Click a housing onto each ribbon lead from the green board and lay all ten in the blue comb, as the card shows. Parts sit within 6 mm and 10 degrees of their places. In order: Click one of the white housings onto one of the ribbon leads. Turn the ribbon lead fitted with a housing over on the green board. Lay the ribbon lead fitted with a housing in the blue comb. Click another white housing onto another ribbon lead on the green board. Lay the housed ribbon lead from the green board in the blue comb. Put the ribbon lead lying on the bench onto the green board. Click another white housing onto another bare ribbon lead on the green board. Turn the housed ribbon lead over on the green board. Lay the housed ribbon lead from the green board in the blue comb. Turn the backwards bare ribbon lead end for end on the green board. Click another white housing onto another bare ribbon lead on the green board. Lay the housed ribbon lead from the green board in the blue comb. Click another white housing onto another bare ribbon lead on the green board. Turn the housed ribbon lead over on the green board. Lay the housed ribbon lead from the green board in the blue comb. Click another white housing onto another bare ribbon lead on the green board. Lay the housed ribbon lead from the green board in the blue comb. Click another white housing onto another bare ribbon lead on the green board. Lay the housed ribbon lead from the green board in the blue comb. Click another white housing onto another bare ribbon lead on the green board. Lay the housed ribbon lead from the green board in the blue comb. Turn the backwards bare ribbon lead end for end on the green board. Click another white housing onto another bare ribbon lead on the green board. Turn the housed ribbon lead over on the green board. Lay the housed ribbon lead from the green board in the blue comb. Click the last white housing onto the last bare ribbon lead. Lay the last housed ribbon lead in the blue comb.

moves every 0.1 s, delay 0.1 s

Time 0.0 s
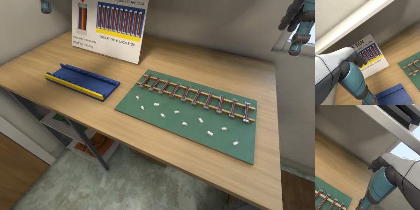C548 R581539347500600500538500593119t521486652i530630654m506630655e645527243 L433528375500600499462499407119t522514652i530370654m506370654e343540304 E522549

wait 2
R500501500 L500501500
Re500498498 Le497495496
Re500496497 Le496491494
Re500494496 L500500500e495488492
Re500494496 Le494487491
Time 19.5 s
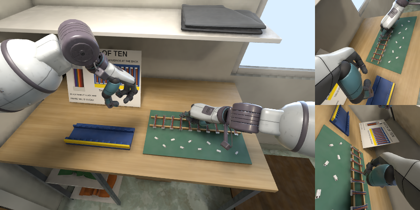C544 R542633360510590543418483555000t544595617i539631653m507549580e654557268 L463600348480597484425475439009t524463633i526421635m509446593e357569292 E500546

Ri501505497 L525525489494531497500e510491514
Ri501505497 L524525489494530495500e511490514
R500501500i501505497 L523525490494529494500e510489514
Ri501505497 L522523492496528492500e511488515
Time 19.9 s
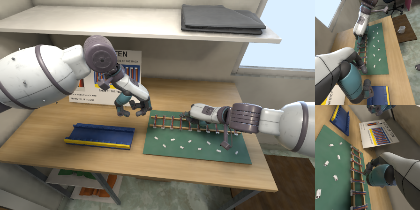C544 R542634361510590543418483555000t544595617i539631653m507549580e653557268 L473611343477596485406475479009t524463633i526421635m509446593e362565299 E500546

Ri501505497 L520523493496526491500e510489514
Ri501505497 L517522494497524491500e510488513
Ri500505497 L516521496498522491500e510487512
Ri500505497 L514520498499519490500e510487511
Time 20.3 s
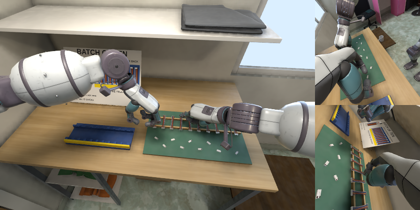C544 R542633361510590543418483555000t544595617i540632653m507549580e654557268 L482620340484598488402485515009t524463633i526421635m509446593e366559305 E500546

Ri501505497 L512519500500517490500e510488511
Ri501504497 L510518502501515491500e509488510
Ri501504497 L508517503501512492500e508489509
Ri501505497 L507514504501510493500e507489508
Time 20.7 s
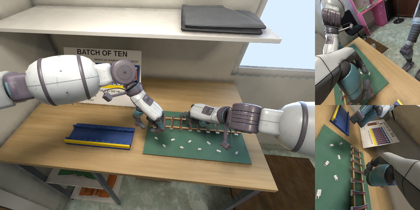C544 R542634361510590543418483555000t544595617i540631653m507549580e653557268 L487628341494599492407498538009t524463633i526421635m509446593e370555309 E500546

Ri501505497 L505513504502509493500e507491507
Ri501505497 L504511505502507494500e505491505
Ri500505497 L502510505502505495500e504492504
Ri500505497 L502508504502504496500e504494504
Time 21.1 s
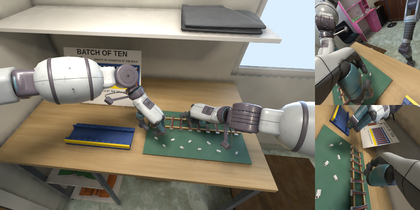C544 R542633361510590543418483555000t544595617i540631653m507549580e653557268 L489633343502600494412505548009t524463633i526421635m509446593e373551311 E500546

Ri500505497 L502505503502503497500e503495503
Ri501505497 L501504502501502498500e502497502
Ri501505497
Ri501505497
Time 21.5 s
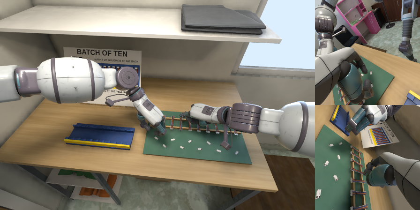C544 R542633361510590543418483555000t544595617i539631653m507549580e653557268 L490636344506600496415507552009t524463633i526421635m509446593e373550312 E500546

Ri501505497
Ri501505497
Ri501505497
Ri501505497 L500502502
Ri501505497 L501507504
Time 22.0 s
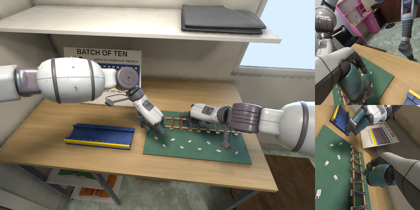C544 R542633361510590543418483555000t544595617i540632653m507549580e654557268 L490636344506600496415507552009t524463633i526421635m509446593e374550312 E500546

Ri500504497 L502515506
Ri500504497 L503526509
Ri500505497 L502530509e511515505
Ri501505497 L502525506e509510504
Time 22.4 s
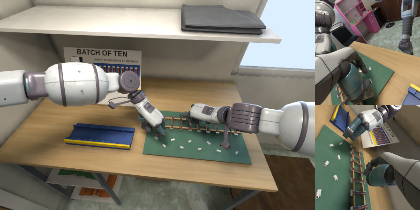C544 R542633360510590543418483555000t544595617i539631653m507549580e654557268 L491645347506600496415507552009t524463633i526421635m509446593e377555314 E500546

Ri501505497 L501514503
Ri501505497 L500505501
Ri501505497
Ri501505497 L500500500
